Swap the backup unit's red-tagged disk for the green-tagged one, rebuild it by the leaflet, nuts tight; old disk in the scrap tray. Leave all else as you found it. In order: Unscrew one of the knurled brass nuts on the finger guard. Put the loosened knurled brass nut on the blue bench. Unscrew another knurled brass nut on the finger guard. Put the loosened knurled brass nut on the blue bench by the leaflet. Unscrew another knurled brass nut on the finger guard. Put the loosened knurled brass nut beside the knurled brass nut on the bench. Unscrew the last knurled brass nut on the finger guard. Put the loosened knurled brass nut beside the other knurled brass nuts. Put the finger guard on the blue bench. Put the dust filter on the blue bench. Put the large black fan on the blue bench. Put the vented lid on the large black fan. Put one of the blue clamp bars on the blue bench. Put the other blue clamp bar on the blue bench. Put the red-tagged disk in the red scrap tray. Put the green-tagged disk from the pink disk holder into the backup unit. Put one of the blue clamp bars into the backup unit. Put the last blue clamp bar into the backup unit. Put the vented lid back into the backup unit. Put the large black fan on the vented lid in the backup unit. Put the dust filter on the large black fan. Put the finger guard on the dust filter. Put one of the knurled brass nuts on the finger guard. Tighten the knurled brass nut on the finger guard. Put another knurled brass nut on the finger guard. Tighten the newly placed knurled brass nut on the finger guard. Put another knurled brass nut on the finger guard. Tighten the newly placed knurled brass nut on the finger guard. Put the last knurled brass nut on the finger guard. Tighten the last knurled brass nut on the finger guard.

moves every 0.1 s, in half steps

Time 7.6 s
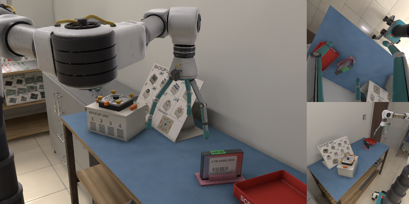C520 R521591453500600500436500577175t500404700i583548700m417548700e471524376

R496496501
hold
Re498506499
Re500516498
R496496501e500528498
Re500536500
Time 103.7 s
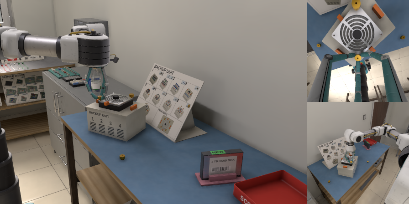C520 R440615581500600500462500407021t500483698i515508699m486509699e452543491

R496496501500646500500
R496496501500646500500i501501500m499501500
R496498501500646500500t500499500i502501500m498501500
R496498501500646500500t500498501
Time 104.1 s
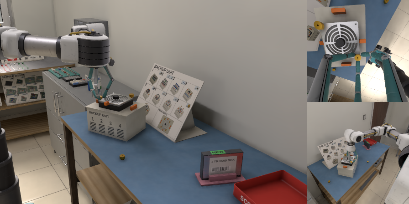C520 R439615581500600500407500464025t500482698i517509699m484510699e452543491

R496498501500646500500t500498501m498501500e500500498
R496498501500646500500t500498501
R496498501500646500500i500501500
R496498501500646500500
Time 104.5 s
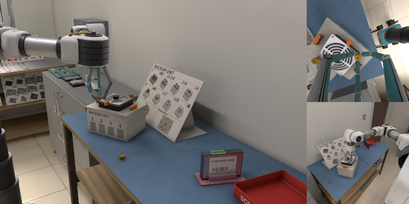C520 R439615581500600500406500534028t500480699i518510699m482510699e452544491

R498498500500648500500
R498498500500648500500e499500496
R498498500500646500500
R496496501500646500500
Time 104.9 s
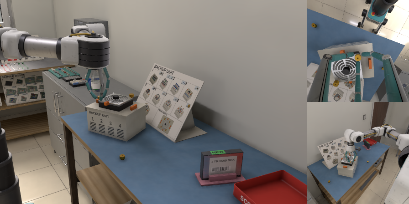C520 R439615581500600500472500596029t500479700i518511699m482511699e452544491

R496498501500638500500
R496498501500600500500
R498498500500556500500
hold
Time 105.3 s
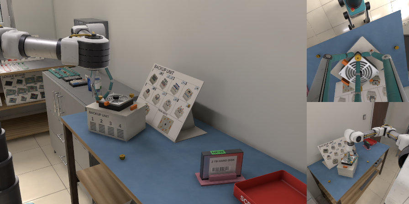C520 R439615581500600500533500594029t500479700i518511699m482511699e452545491

hold
hold
hold
Rt500505500i497498501m503498501
hold
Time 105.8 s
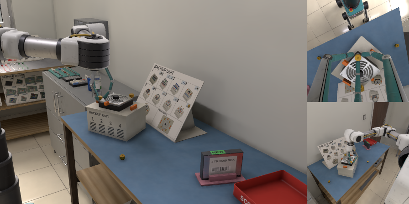C520 R439615581500600500535500594028t500480700i517511699m482510699e452545491

Rt500505500i496497500m504498500
R496498501500494500500t500503499i496497498m504498498
R496498501500456500500t500508497i490494496m510494496
R496498501500410500500t500513496i484491494m516490494e500494492
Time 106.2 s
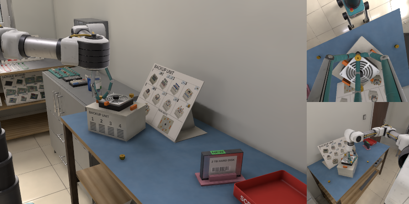C520 R439615581500600500530500595018t500486699i513508699m486508699e452545491

R496496501500374500500t500515495i482489493m519489493
R496496501500360500500i483488493m519490493
R498496500500356500500i485487493
R498496500500354500500t500513495m519491493e500494492
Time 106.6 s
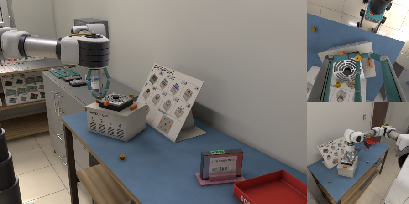C520 R439615581499600500459500591016t500486699i511508699m487507699e452545491

R496496501500354500500i486488493m518491493
R496496501500354500500
R496496501500354498500
R496496501500352500500t500514495i485487493m519491493e500496492
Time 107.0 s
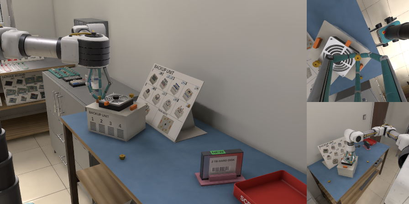C520 R439615581499600499405500532016t500486698i511508699m487507699e452544491

R496496501500352500500
R496496501500354500500
R496496501500354500500
R496496501502354500500i483489493m516489493e499494494
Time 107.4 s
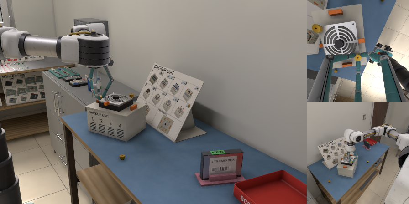C520 R439615581500600499412499452015t500486699i513506699m489508699e452543491

R496494499502354500500
R498494499502354500500
R498494499500354498500
R498494500500360498500
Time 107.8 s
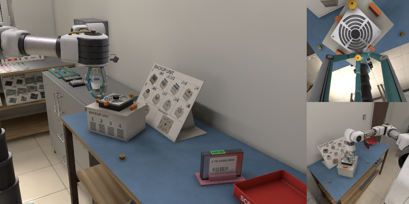C520 R439614581500600500475500403015t500486699i513507699m488508699e452543491

R496494501500398498500
Rm515488493
hold
hold
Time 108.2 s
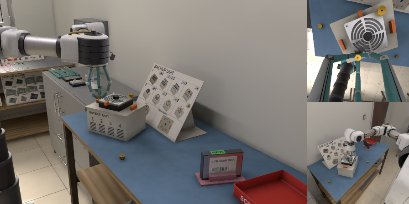C520 R439614581500600500519500402016t500486699i512507699m488507699e452543491

hold
R498498500500500500500
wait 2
R496490501e500490498
R496484501
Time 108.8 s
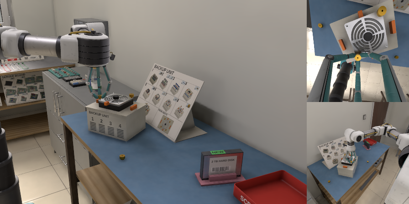C520 R439614581500600500520500402016t500486699i512507699m488507699e452542491

R496474501
R496472501
R498472500
R498476500
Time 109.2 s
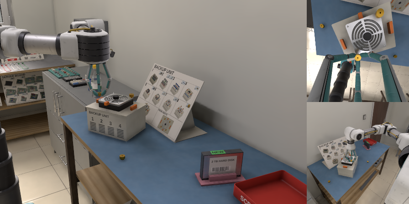C520 R439610581500600500520500402016t500486699i512507699m488507699e452540491

hold
hold
R496496501
Ri484488493m515487493
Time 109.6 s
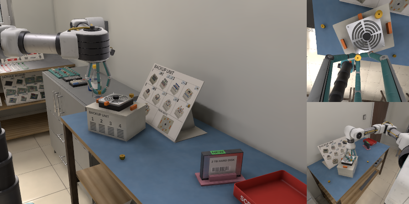C520 R439608581500600500520500402016t500486699i512507699m488507699e452539491

hold
hold
R502494491500514500500
R506492482500532500500
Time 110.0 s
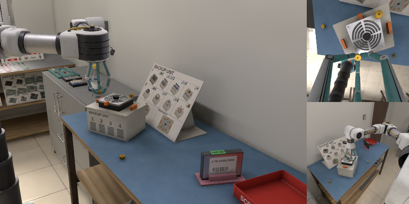C520 R439608581500600500518500402016t500486699i513507699m487506699e452539491

R512488468500556500500
R516488457500574500500
R523488445500596500500e486490438
R529490435500614500500
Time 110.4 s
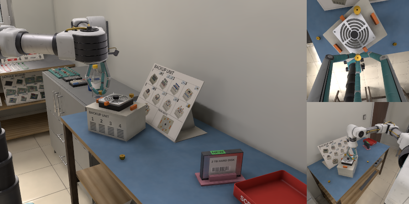C520 R442607575500600500481500402016t500486699i513507699m487506699e451539484

R532492426500630500500
R533494421500636500500
R532496424498630500500
R530500432498620500500
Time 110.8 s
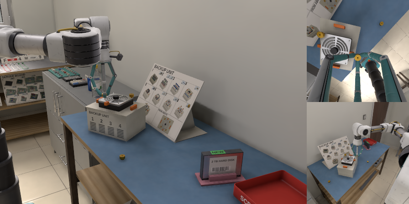C520 R447606564500600500426500433016t500486699i513507699m487506699e447538471

R524508442498602500500
R520520451500590500500e476504448
R520540449500592500500e474512447
R523564445500600500500e470520442
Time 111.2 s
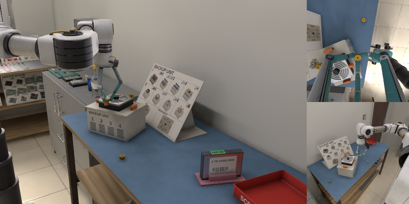C520 R452609553500600500400500491016t500486699i513507699m487506699e443539462

R527592437500612500500e468528440
R530614432500618498500
R529628435500614498500
R525634438500606498500
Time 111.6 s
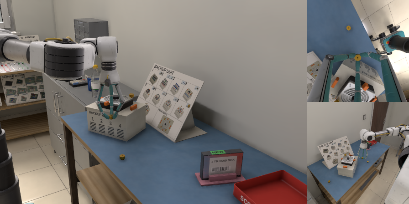C520 R457626543500600500415500552016t500486699i513507699m487506699e439544454

R521628445500594500500
R519618452500584500500
R515596463500566498500
R511578472500550498500
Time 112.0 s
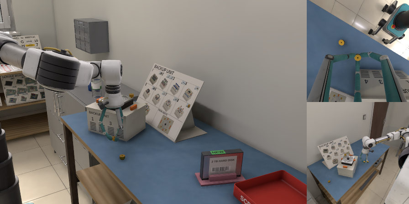C520 R461646535499600500450500587016t500486699i513507699m487506699e436550450

R504556483500530498500i484487493m516489493
R502538491
R498524499
R498516500
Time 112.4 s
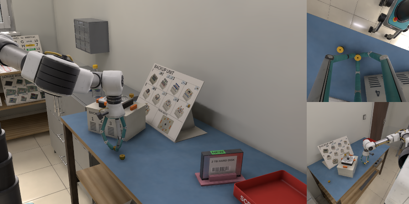C520 R462654532500600499462500592016t500486699i513506699m488507699e435553450

R496510501
R498506500502500500500
hold
hold
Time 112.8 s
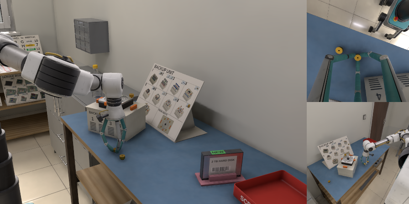C520 R462656532500600500462500592016t500486699i513506699m488507699e435554450

hold
Rt500511497i487491495m512491495
Rt500504499i496497499m504497499
Rt500499500i501500500m499500500
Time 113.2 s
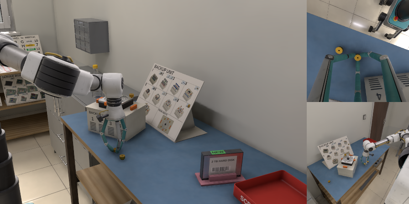C520 R462656532500600500462500592017t500485699i513506699m487507699e435554450

R496494501t500499500i501501500m499501500
R496480501t500499500i501501500m499501500
R497458503500502500500t500498500i502501500m498501500
R500432506500512500500t500495500i504502500m496502500e499472494
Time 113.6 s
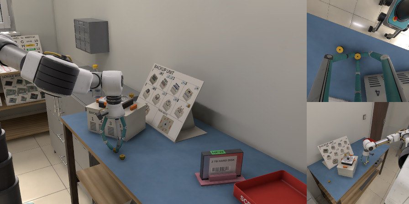C520 R462653532500600500462499593023t500482699i516508699m485509699e435553449

R500410515500524500500i504503500m496502500
R503388526500540500500m497502500
R505370536498554500500t500499500
R507358544498564500500
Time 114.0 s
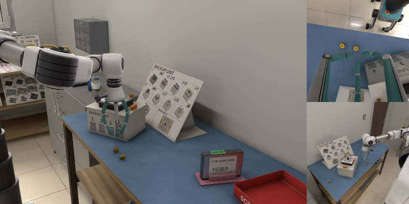C520 R463638536500600501480499598031t500478699i519511699m481511699e435548450

R506356546498570500500
R505366544500570500500
R505384544500570500500
R508410546500572500500e525470539
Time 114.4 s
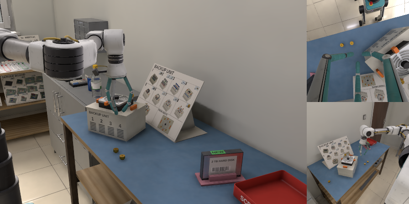C520 R465614544500600500524500597031t500478699i519511699m481511699e439543455

R509434549500576502500
R509456558500592502500
R511468567500608502500
R514480579500624500500
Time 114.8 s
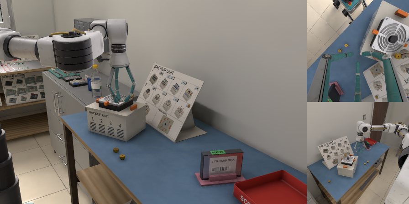C520 R467607553500600500569500572031t500478699i519511699m481511699e444540463

R516488587500634500500
R515494591500642500500e529500581
R515494591500644500500e526498584
R515494591500646500500e523494583
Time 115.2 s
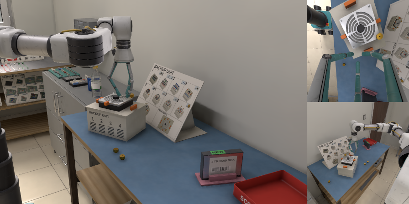C520 R470606568499600500600501502031t500478699i519511699m481511699e449539477

R517494591500644498500e520498584
R517496589500642498500e516500578
R516492585501636498500e512500579
R511496576501622498500e509498568
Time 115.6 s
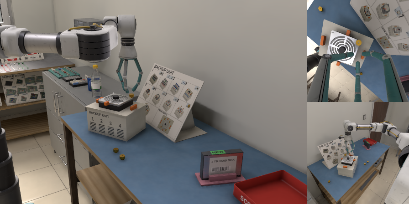C520 R473606582499600499572500430031t500478699i519511699m481511699e452539492

R510494563501604498500
R506496548500580500500
R505494536500558500500
R502496524502538500500
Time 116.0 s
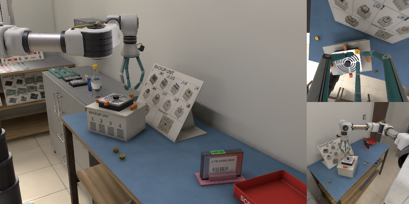C520 R475605590499600500534500406031t500478699i519511699m481511699e453538500

R500496515501524498500
hold
hold
R496498501500500500500
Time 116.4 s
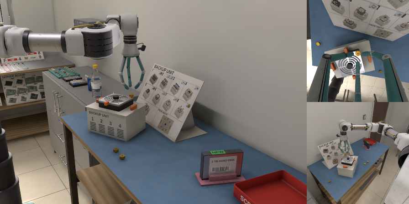C520 R475605591500600500527500404031t500478699i519511699m481511699e453538502

hold
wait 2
R498506500
R498516500
R498528500
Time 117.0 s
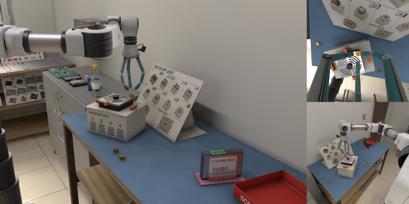C520 R475607591500600500527500404031t500478699i519511699m481511699e453539502

R496534501
R496536501
R496534501
R498528500
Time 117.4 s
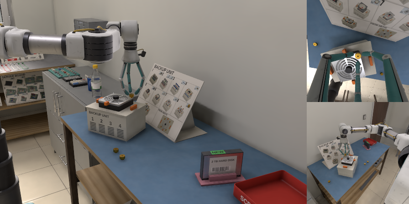C520 R475613591500600500527500404031t500478699i519511699m481511699e453542502

R498522500
R498512500
hold
hold
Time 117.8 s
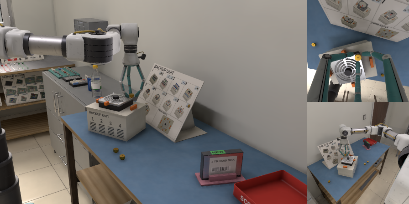C520 R475615591500600500527500404031t500478699i519511699m481511699e453543502

hold
Rt500502500i498499500m502499500
Rt500504500i496498500m504498500
R496498501500498500500t500504500i496498500
Rt500504500i496498500m504498500
Rt500500501i499500500m501500500
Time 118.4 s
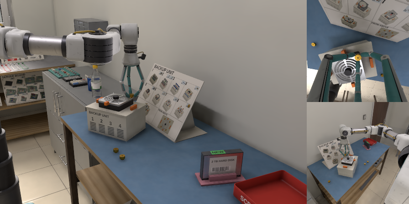C520 R475615591500600500528500404021t500483699i515508699m485509699e453544502

R496496501500494500500t500505499i493496498m507496498
R496496501500470498500t500511496i486492495m514492495
R496496501500440498500t500511496i485491495m514492495e500496500
R498496500500402498500t500512496i483490493m516491494
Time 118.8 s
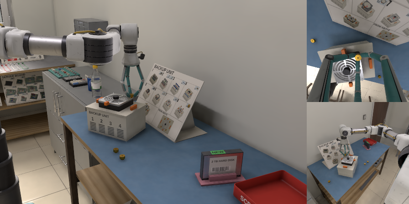C520 R475615591500600500540500408016t500486698i512508699m487506699e453543502

R498496500500372500500e500494500
R496496501500352500500m517494494
R496496501500344500500i486489494
R496496501500340500500t500513495i483487492m520494492e500496500
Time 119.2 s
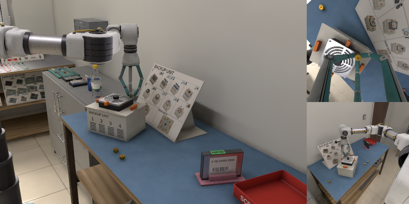C520 R475615591500600500592500461016t500486698i512508699m487506699e453543502

R498496500500340500500t500514495i481485491m523492491
R498496500500340500500t500516495i478484490m525491490
R496496501500340500500e501492496
R496496501500340500500
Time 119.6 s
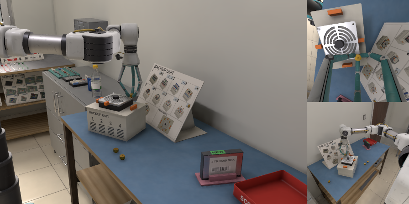C520 R475615591500600500588500548015t500486698i512508699m488506699e453542502

R496496501500340500500t500515494i479484490
R496494501500340500500t500514495i480485491m523492491
R496494501500340500500e500496498
R496496501500340498500i479484490m524492490
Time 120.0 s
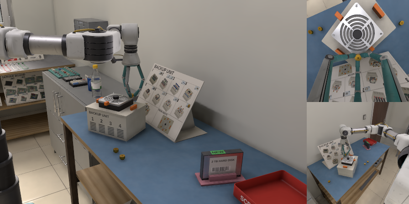C520 R475615591500600500517500599015t500486698i512508699m488506699e453542502

R494496501500340498500
R494496501500340498500e500496498
R494494501500340500500
R494494501500340500500
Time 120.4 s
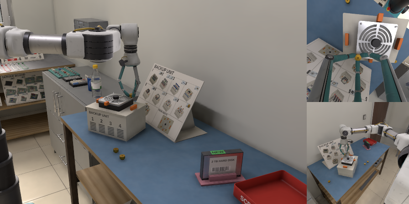C520 R475615591500600500434500575015t500486698i512507699m488506699e453541502

R496496499500340500500t500515495m525493490
R496496499500340498500e500498500
R496494499500342498500i477485489
R496494499500342498500
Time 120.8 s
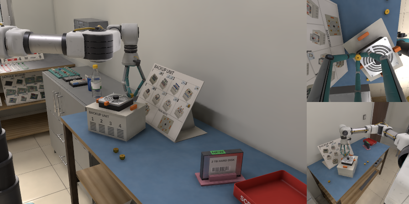C520 R475615591500600500400500495015t500486698i513507699m489507698e453541502

R496496499500340498500e500500502
R496496499500340500500
R496494499500348500500
R498494499500390500500
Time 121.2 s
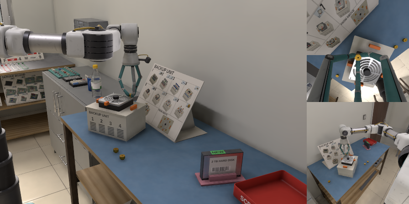C520 R475615591500600500441500419015t500486698i513507699m489507698e453541502

hold
R498496499500476498500
Re500496500
hold
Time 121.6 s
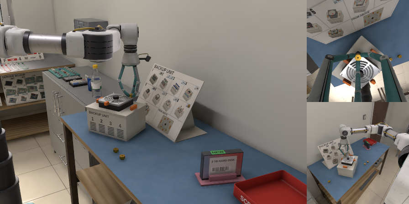C520 R475615591500600500465500406015t500486698i513507699m489507698e453541502

hold
hold
Rt500508498i488493496m512496496
R498494499500508500500t500500501i500500501m500500501
R498494499500548500500t500499500i501500500m499501500
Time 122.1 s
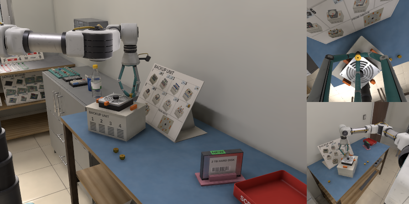C520 R475615591500600500464500407017t500485699i514507700m488507699e453540502

R498496500500596500500t500499499i501501499m499501499e500502500
R498498500500632500500t500499499i501501499m499501499
R496498501500648500500t500498500i502502500m498501500e500502502
R496498501500652500500t500498500
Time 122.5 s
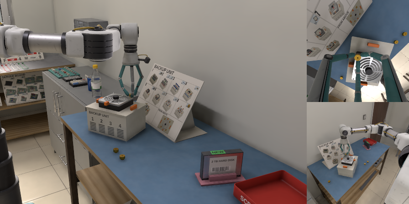C520 R475615591500600500417500444022t500483699i515508699m485509699e453541502

R496498501500654500500t500499500e500502500
R496496501500656500500i502501500m498501500
R496496501500656500500t500499500e500500500
R496496501500656500500t500498500
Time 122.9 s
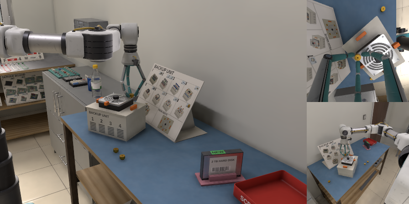C520 R475615591500600500404500527026t500481699i518510699m483510699e453541502

R496498501500654500500t500498501m499500501
R496498501500654500500e500504500
R496498501500654500500
R498498500500656500500e500500500
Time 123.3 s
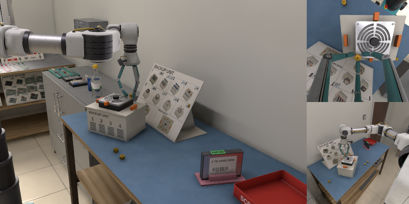C520 R475615591500600500458500591028t500479700i518510699m482510700e453541502

R498496500500656500500
R498498500500656500500e500502500
R496498501500654500500
R496498501500654500500e500502500
